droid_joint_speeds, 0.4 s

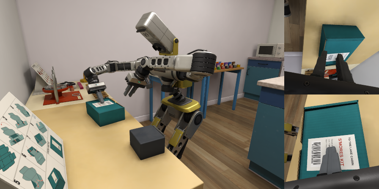R joints 83 51 -85 94 119 -70 -62, 457 -131 95, -9 61 -79, 99 16 1, 0. L joints 112 47 -99 133 -93 55 -2, 365 41 168, 31 -48 -82, 94 3 34, 22. Torso joints 305. Base. Camera 783 816 432, -53 -80 -29, -83 56 -2

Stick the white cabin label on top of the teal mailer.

[0.04, 0.09, 0.04, 0.17, 0.00, -0.01, 0.11, 1.00, 0.00, 0.02, 0.01, -0.01, 0.04, 0.00, -0.04, 0.80, 0.000, 0.000, 0.000, 0.000]
